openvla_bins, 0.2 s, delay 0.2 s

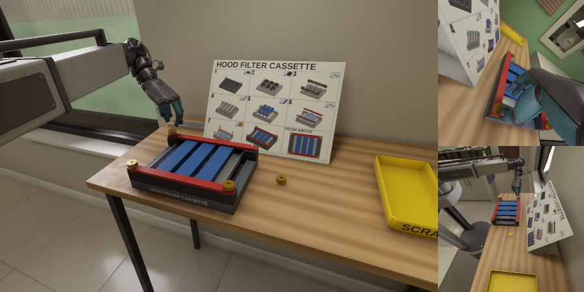R -148 -83 764, 8 86 51, 79 25 -55, 36, tips 15 22 122, 24 73 123, 6 73 123, -9 31 78, -18 32 70. Base. Camera 425, -6 -86 -50

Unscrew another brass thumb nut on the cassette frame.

127 128 128 129 129 128 100 128 128 128 128 128 128 128 128 128 128 128 128 128 128 128 128 128 128
